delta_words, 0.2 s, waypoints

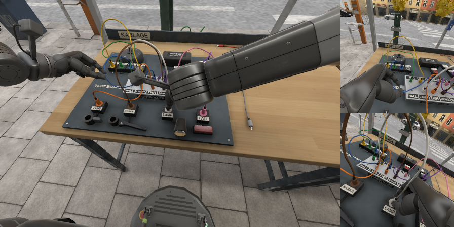R -11 353 285, -22 98 3, 13 0 99, 0, tips 15 38 124, 17 59 125, 7 44 73, -10 40 65, -21 40 58. L -240 290 373, 65 74 15, 23 0 -97, 1, tips 15 -35 124, 16 -58 125, 6 -44 74, -10 -40 66, -21 -39 59. Base. Camera 419, -1 82 57, 100 2 0

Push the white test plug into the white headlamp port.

R right 1 down 11 near 3 tipaway 0t505536481i506466480m500500497r500500496l501501497 L right 0 tipaway 0 close 1t500500500i500500500m500500501l500500500 B500501500
